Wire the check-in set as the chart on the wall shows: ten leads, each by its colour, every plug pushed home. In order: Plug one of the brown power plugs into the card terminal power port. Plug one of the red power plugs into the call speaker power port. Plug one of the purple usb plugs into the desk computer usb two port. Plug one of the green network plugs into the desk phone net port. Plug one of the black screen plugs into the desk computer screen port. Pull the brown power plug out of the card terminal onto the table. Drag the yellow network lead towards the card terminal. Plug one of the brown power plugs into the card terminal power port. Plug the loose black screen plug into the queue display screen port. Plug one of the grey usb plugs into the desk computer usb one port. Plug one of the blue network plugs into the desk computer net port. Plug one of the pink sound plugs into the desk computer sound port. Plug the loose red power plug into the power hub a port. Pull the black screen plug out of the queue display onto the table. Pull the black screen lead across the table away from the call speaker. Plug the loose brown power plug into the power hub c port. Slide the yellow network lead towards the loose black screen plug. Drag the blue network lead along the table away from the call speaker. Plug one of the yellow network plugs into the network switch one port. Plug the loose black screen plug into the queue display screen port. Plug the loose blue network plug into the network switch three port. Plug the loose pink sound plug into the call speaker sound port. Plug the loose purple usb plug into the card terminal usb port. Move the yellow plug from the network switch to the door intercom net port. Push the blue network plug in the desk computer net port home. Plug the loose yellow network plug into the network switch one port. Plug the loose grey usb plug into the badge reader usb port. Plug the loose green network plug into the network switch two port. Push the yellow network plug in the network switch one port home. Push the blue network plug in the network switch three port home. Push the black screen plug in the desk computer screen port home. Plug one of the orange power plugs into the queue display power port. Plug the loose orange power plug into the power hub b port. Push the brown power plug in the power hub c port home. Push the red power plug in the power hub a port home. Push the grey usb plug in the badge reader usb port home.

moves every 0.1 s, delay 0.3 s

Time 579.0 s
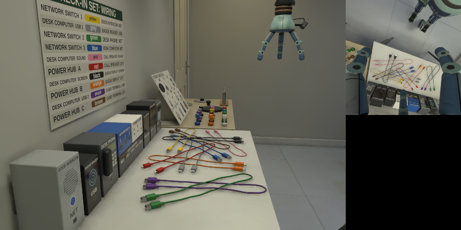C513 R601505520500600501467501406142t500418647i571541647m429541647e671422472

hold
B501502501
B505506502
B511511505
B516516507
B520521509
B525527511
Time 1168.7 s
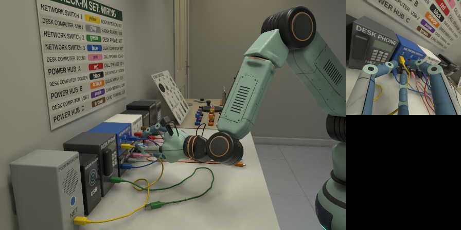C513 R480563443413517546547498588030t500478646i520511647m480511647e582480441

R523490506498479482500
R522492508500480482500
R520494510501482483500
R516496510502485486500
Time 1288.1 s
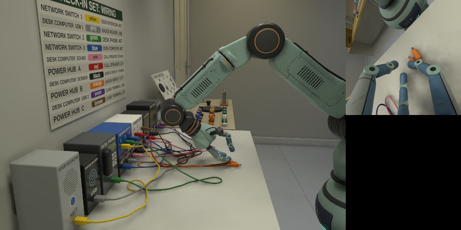C513 R545587479575564517437577486026t500479647i518509647m482510647e567494462

R498500510
R498500508i500500499
R498499506
R499496503
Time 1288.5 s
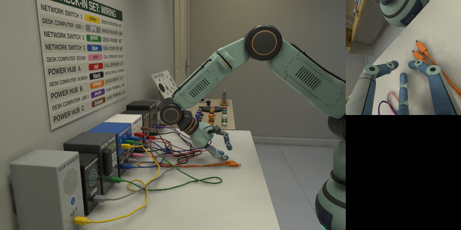C513 R544587484575564517437577486026t500479647i518511647m482510647e566495464

R499493500500499499500
R491490492501496498500
R482488485501492496500
R478490482501491495500
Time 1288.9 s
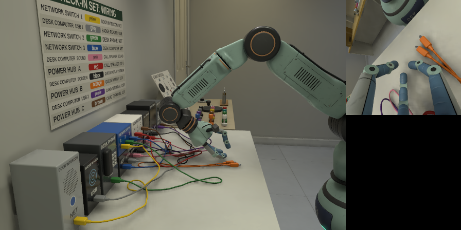C513 R543586486575564517437577486026t500479647i518511646m482510647e566495465

R480495483501492496500
R488498489501495498500
R496500496
hold
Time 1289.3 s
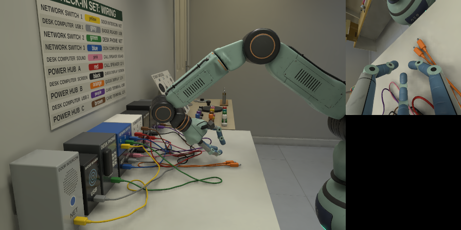C513 R536581480576560526443580481026t500479647i518511646m482510647e562499459

hold
hold
hold
R511502500499505502500
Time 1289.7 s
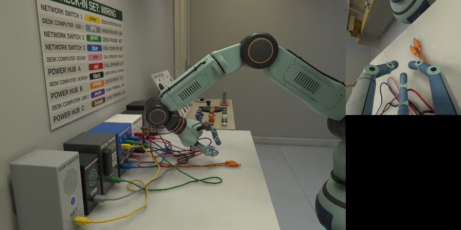C513 R534581479576559528445581480026t500479647i518511646m482510647e561500458

R521504499499509504500
R526506498499509505500
R523509496499507504500
R515509498499504502500
R507509500
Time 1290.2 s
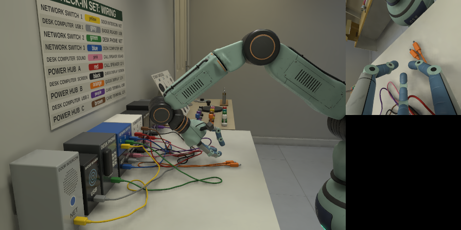C513 R541583478575563520439578484026t500479647i518511646m482510647e565495460

R503507500
R501505500
R500503500
R500503501
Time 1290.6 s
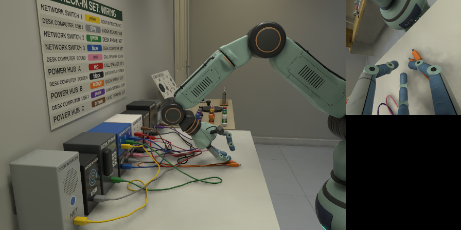C513 R546587477575564517437577486026t500479647i517510646m482510647e567493461

R499502503i501503502
R499501505
R499501508i500505502
R498501510i500506502
